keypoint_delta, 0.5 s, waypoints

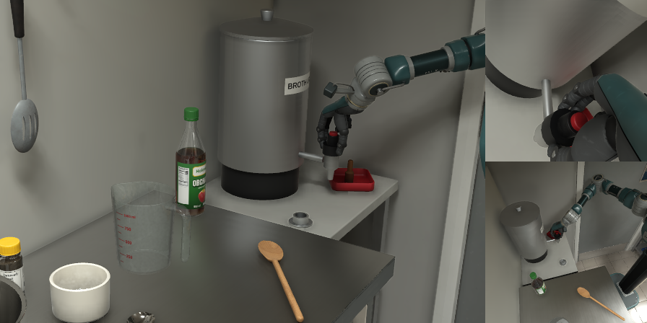R 238 629 1834, -1 100 -1, -49 0 87, 40, tips 15 20 124, 24 75 126, 6 75 125, -10 40 60, -21 40 55. Base. Camera 776, 1 35 94, 100 -3 0

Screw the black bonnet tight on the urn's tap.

R499501500455499512551499490t501516497i499492499m500492498r500501496l500501497 B500500500
